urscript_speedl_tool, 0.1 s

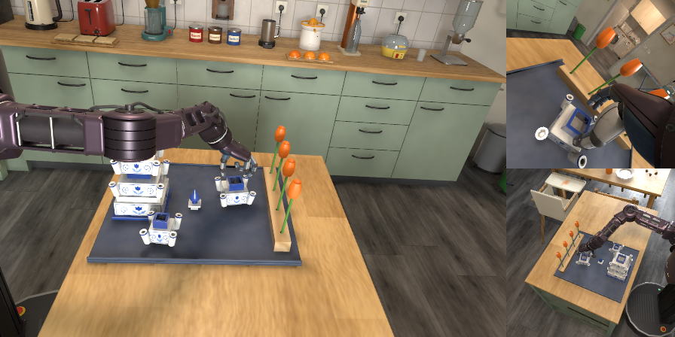R 5 567 856, 0 100 0, 97 0 25, 56, tips 13 5 105, 20 73 106, 5 74 105, -8 34 56, -18 33 50. Base. Camera 1534, 5 54 84, 100 -9 0

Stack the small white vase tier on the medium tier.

speedl(in_tool([-0.004, 0.004, 0.078, 0.00, 0.00, 0.00]), a=5)
rq_move(103)
set_thumb([0.000, 0.021, 0.000])
set_index([0.000, -0.021, 0.000])
set_middle([0.000, -0.025, 0.000])
set_ring([0.000, 0.000, 0.000])
set_little([0.000, 0.000, 0.000])
set_base([0.000, 0.000, 0.00])
